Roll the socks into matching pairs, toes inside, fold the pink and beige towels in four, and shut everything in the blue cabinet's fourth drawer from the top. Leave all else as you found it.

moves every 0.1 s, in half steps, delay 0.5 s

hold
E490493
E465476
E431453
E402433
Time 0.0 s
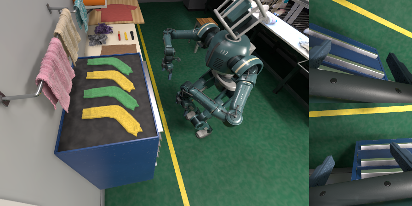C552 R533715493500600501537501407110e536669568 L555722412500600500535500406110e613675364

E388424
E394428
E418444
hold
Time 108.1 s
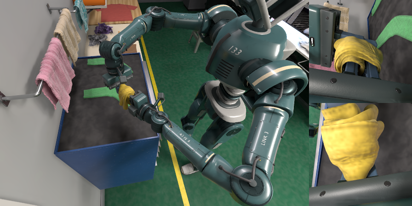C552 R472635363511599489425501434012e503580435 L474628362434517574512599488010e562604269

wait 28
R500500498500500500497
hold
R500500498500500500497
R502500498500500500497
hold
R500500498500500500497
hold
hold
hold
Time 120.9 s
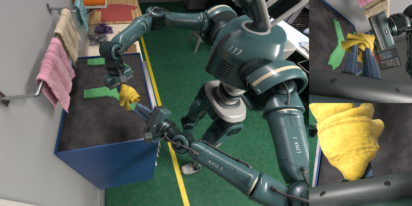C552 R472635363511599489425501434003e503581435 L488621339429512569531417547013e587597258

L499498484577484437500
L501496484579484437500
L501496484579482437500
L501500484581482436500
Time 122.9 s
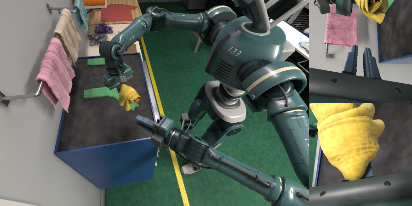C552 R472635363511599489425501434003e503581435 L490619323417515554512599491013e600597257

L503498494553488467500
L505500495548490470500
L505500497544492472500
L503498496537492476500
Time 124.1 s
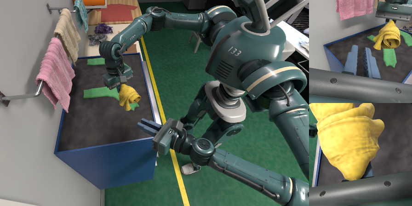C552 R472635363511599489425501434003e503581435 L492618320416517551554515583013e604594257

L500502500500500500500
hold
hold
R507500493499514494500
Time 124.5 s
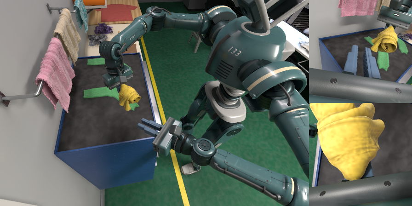C552 R472635363511599489425501434003e503581435 L493618320416518551552500585013e605594257

R513500486498528489500
R515502483498532487500
R515502483499532486500
R515502483497532485500
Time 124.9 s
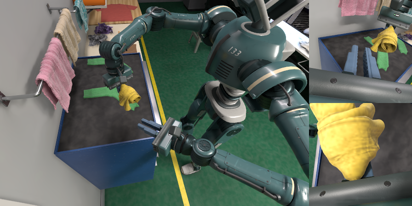C552 R472635363511599489425501434003e503581435 L493618320416518551552500585013e605594257

R515502483497532485500
R515502483499530486500
R514504482499530486500
R514506482498532487500 L500500500
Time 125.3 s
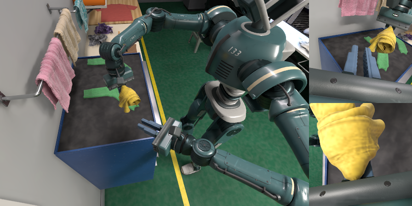C552 R474635361515598486416505446003e503581434 L493618320416518551552500585013e605594257

R515506483498532487500
R515504485499530486500
R513506484497530485500
R514508482496532487500
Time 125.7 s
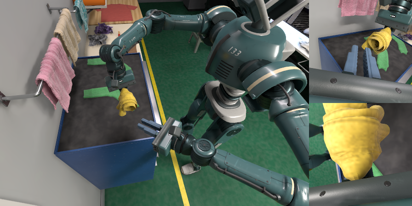C552 R477635357522596480406515468003e503583433 L493618320416518551552500585013e605594257

R514508482498532487500
R513506484499530486500
R513506484499532486500
R513508484499532486500
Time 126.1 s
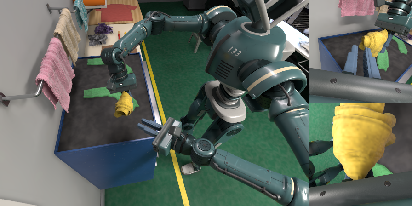C552 R481637353526593473403524491003e503585434 L493618320416518551552500585013e605594257

R513510484499532486500
R513508484498530487500
R513508484498530487500
R514510482499532486500
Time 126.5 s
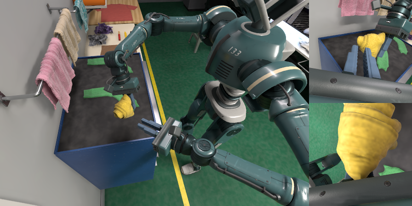C552 R484638349528590465407534513003e502587436 L493618320416518551552500585013e604594257

R514512482497532485500
R514516482496530487500
R515518483498530487500
R516518481499532486500e500498502
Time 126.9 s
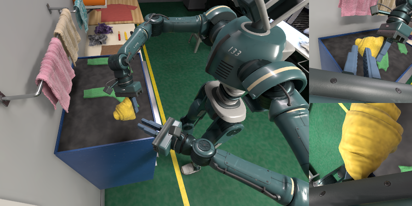C552 R486640346528587459415542532003e502589438 L493618320416518551552500585013e604594257

R514520480499532486500
R514520482498530487500
R515522485498530487500
R511522486499532486500
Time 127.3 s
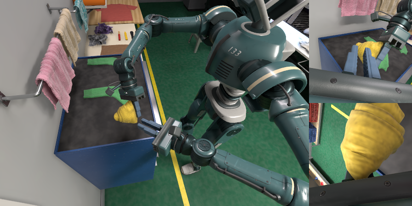C552 R490643342526583450432552551003e502591440 L493618320416518551552500585013e604594257

R508522487499532486500
R506520489498530487500
R503518494498528487500
R500518498498522489500
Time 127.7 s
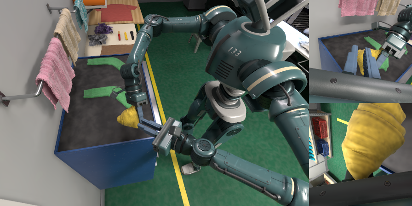C552 R493647338521580444452559565003e502591440 L493618320416518551552500585013e605594257

R500518502499512496500
R499518504500504498500
R499516506500502500500
R498516510
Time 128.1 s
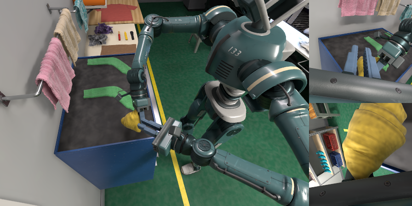C552 R495652335515577439474563573003e502591440 L493618320416518551552500585013e605594257

R498516512
R497514514
R498514512
R498514512
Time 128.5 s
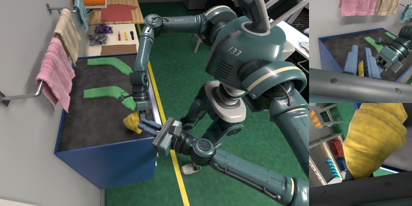C552 R495656335512576436486565575003e502592441 L493618320416518551552500585013e604594257

R498514512
R498512512
R497512514
R497510514
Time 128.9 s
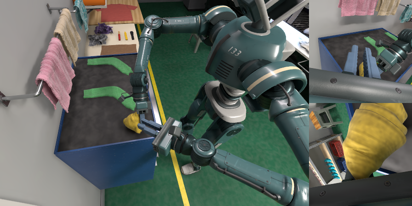C552 R495659337512576436486565575003e502593443 L493618320416518551552500585013e604594257

R497510514
R497510516
R497510516
R498506510
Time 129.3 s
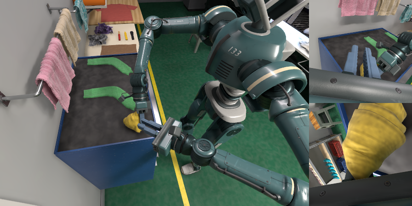C552 R494662340512576436486565575003e502595445 L493618320416518551552500585013e604594257

hold
hold
hold
R500500500502500500519
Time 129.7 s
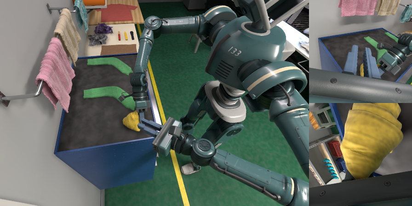C552 R494665343512576436486565575003e502596447 L493618320416518551552500585013e605594257

hold
R500498500
hold
R500498500
hold
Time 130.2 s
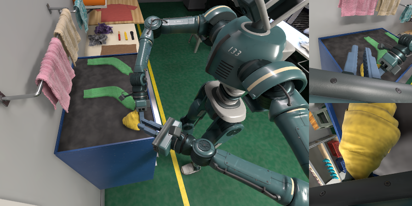C552 R494665344512576436486565575003e502597448 L493618320416518551552500585013e604594257

hold
hold
hold
R509498504500500498500
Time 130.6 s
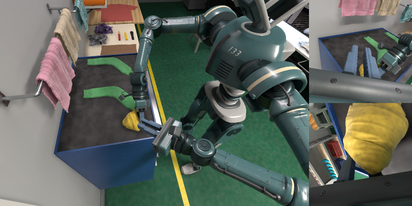C552 R494665344512577437486564575022e502596448 L493618320416518551552500585013e604594257

R521496506
R523492508
R519490510500500500518
R513488508
R508488510502498500500
R502482513505492505500
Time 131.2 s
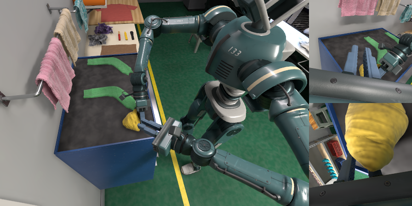C552 R495665345512577437486564575022e502596449 L493618320416518551552500585013e604594257

R497478516506488509500
R496470520508486512500
R496464524510486512500
R495456528510486512500
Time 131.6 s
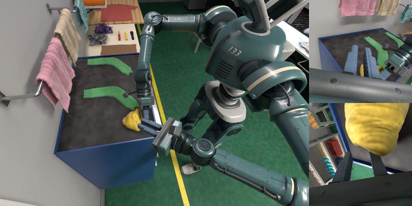C552 R499663347512577437486564576038e502592451 L493618320416518551552500585013e604594257

R494450529510486510500
R490444531508486510500
R490446531508486510500
R494466521505492507500
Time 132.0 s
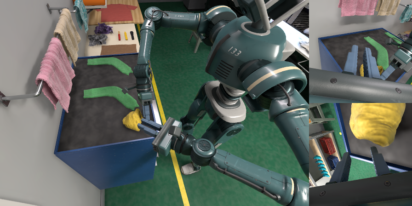C552 R498658350512580442477560577040e502588452 L493618320416518551552500585013e604594257

hold
hold
hold
hold
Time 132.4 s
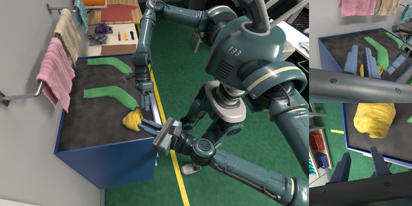C552 R496646358510586449462550578040e503580456 L493618320416518551552500585013e604594257

R488492518505486507540
R477484538510474514500
R471480545509470516500
R473484546509470518500
R473486546509470518500
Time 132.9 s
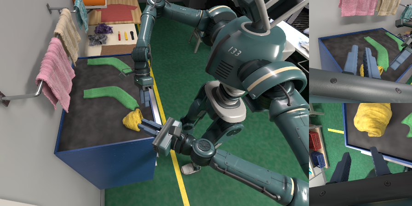C552 R496643359510587451459548577040e503577458 L493618320416518551552500585013e604594257

R473486546511470518500
R471486545511470516500
R471486545509470516500
R471488545509470516500e509484518
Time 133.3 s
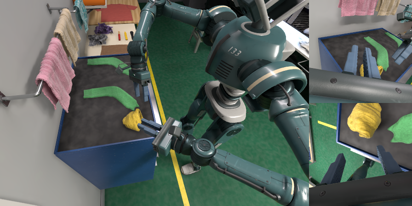C552 R491640367510590458441539571068e504576461 L493618320416518551552500585013e604594257

R473490546511470518500e509484518
R473490546511470518500e507492518
R471490545511470516500e508494520
R471492545509470516500e508494520
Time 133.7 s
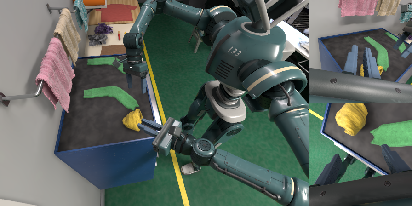C552 R485637377506594466422526557080e505574466 L493618320416518551552500585013e604594257

R471494545509470518500
R471494545511470518500
R469494545511470518500
R469494545511468516500
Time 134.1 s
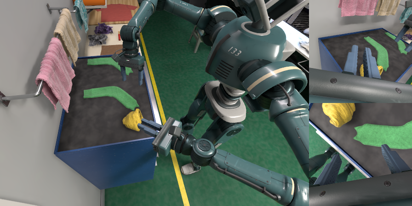C552 R479634387500597474408511538080e507572470 L493618320416518551552500585013e605594257

R471496545509468516500
R471498545509470518500
R471498545511470518500
R469496545511470516500
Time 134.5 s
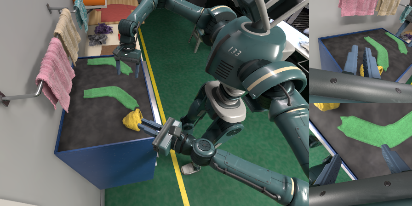C552 R472633397493598481401496516080e509571475 L493618320416518551552500585013e604594257

R470498543509470516500
R469500545512470514500
R471502545514470513500
R471502545514470513500e511496516
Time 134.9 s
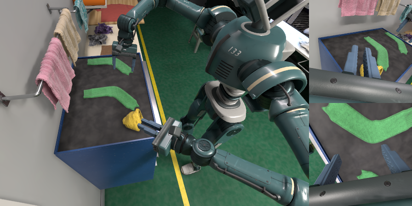C552 R466632407485598485402483492080e511571480 L493618320416518551552500585013e604594257

R471502545514470513500
R472502544516470511500
R471506545516468511500
R471506545516468511500
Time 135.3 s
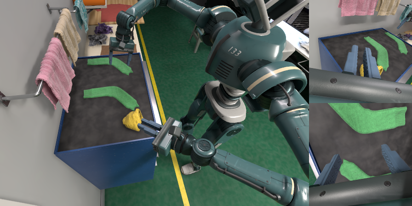C552 R459631417477597489409474468080e514572485 L493618320416518551552500585013e604594257

R471506547516470511500
R472508544514470511500
R469508545514468511500
R469510545516468513500
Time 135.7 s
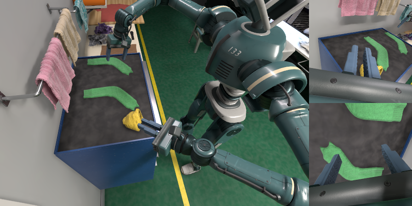C552 R452632427470595493422472444080e516572488 L493618320416518551552500585013e604594257

R471510545516470513500
R471512545514470511500
R471512545514470511500
R470514543516468511500
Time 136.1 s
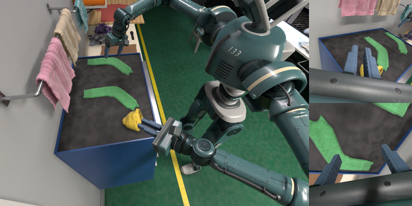C552 R446634437464593496440473425080e518574492 L493618320416518551552500585013e604594257

R472514544516468511500
R472514544514470513500
R471514545514470513500e510506512
R470516543516468511500
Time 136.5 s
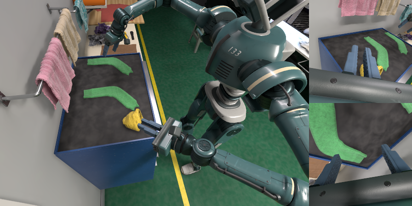C552 R440635445458591497459477412080e520576496 L493618320416518551552500585013e605594257

R470516543516470511500
R471518545516470511500
R474518542514472511500
R483510525509482508500
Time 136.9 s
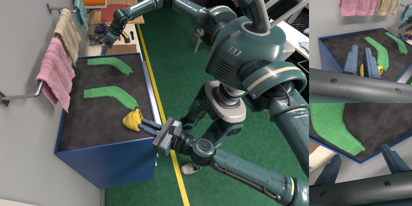C552 R433639456450587495486486402080e522579499 L493618320416518551552500585013e605594257

hold
R500500500
hold
hold
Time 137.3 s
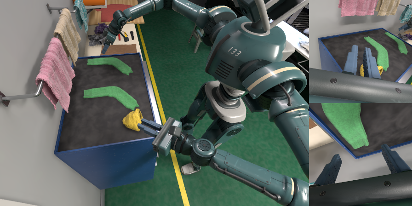C552 R426643466445583493510498400080e524582501 L493618320416518551552500585013e605594257

hold
R477522494500500500497
R453542491498500500497
R447550490
R456546494
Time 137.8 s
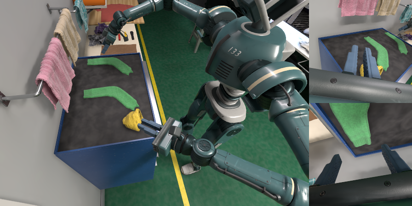C552 R425644468443582492515501401080e524583501 L493618320416518551552500585013e605594257

R471542494
R480538496
R488534498
R492532499
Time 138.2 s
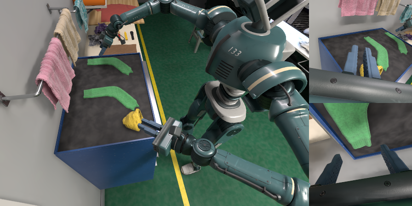C552 R419650466444582491515500401077e520586497 L493618320416518551552500585013e605594257

R494530501
R496526501
R498516500
hold
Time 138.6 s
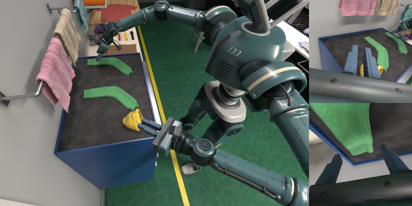C552 R412659465444582491515499401077e514592489 L493618320416518551552500585013e605594257

hold
hold
hold
R500504500
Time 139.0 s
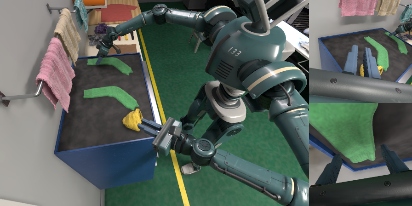C552 R411665465444582491515499401077e512596486 L493618320416518551552500585013e605594257

R500508500
R500510500
R500508500502500500500
R500508500
R500508500
R500508502
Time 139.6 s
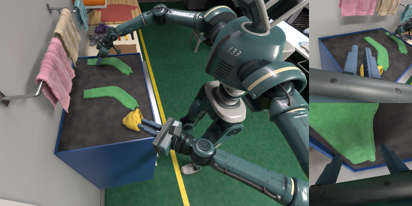C552 R411666465443582491515499401077e512596486 L493618320416518551552500585013e604594257

R500500500
hold
hold
hold
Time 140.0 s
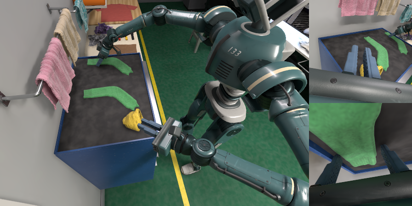C552 R411667465443582492515500401077e512597485 L493618320416518551552500585013e604594257

hold
hold
R500500500500500500496
hold
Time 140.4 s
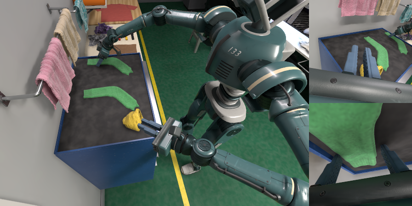C552 R411668465443582492515500401077e512597485 L493618320416518551552500585013e604594257

hold
R500500500500498500496
hold
R500502500500500500496
hold
R500500500500500500496
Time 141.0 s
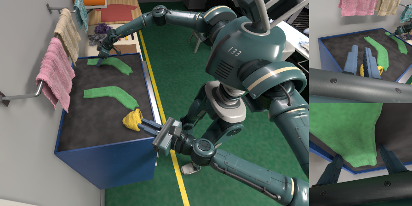C552 R411668465443582492515500401073e512597485 L493618320416518551552500585013e604594257

hold
R500500500500500500497
hold
hold
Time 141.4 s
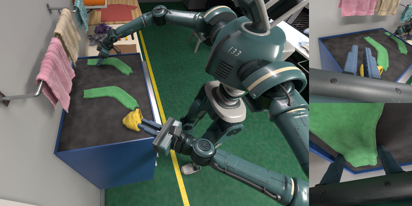C552 R411668465443582491516501401065e512598485 L493618320416518551552500585013e604594257

R500500500498500500496
hold
R500502500500500500496
hold
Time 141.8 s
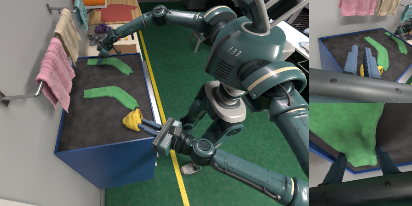C552 R411668465443582492516501401058e512598485 L493618320416518551552500585013e604594257

R500500500500500500496
hold
R500500500500500500497
hold
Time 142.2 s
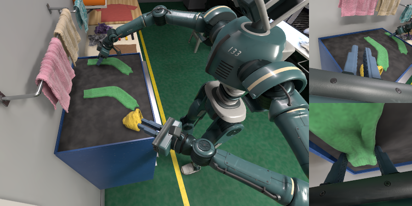C552 R411668465443582491516500401050e512598485 L493618320416518551552500585013e604594257

hold
R500502500500500500496
hold
R500500500500500500496
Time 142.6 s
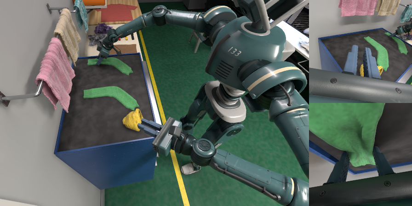C552 R411668465443582491516500401043e512598485 L493618320416518551552500585013e604594257

hold
R500500500500500500496
hold
R500502500500500500497
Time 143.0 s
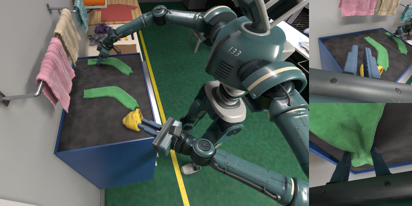C552 R411668465443582491516500401039e512598485 L493618320416518551552500585013e604594257

hold
hold
R500500500500500500496
hold
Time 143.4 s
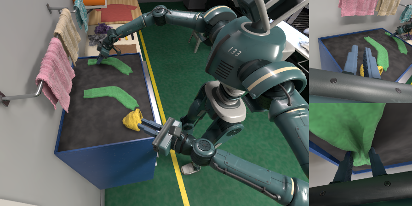C552 R411668465443582491516500401031e512598485 L493618320416518551552500585013e604594257

R498502500500500500496
hold
R500500500500500500496
hold
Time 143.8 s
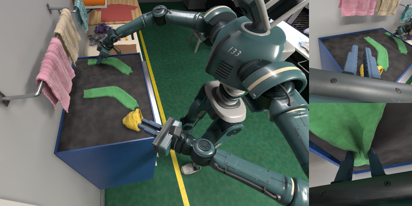C552 R411668465443582491516500401025e512598485 L493618320416518551552500585013e604594257

R500502500500500500496
hold
R500500500500500498497
hold
